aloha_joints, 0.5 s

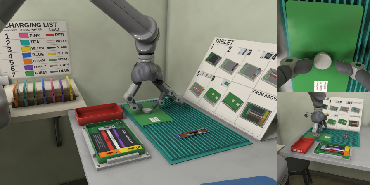R joints -6 35 -29 99 7 58 -36, 606 -159 827, 3 -1 -100, 98 -21 3, 38, tips 0 -32 158, 30 123 159, 0 30 160, -30 124 157. Torso joints 638. Camera 146 -830 1152, 51 81 -31, 85 -53 0
[-0.104, 0.611, -0.511, 1.732, 0.115, 1.009, -0.636, 0.25, 0.000, -0.032, 0.158, 0.030, 0.123, 0.159, 0.000, 0.030, 0.160, -0.030, 0.124, 0.157, 0.638]

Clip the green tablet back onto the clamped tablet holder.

[-0.100, 0.617, -0.507, 1.735, 0.122, 0.998, -0.637, 0.22, 0.000, -0.027, 0.158, 0.030, 0.125, 0.157, 0.000, 0.026, 0.160, -0.030, 0.124, 0.158, 0.638]
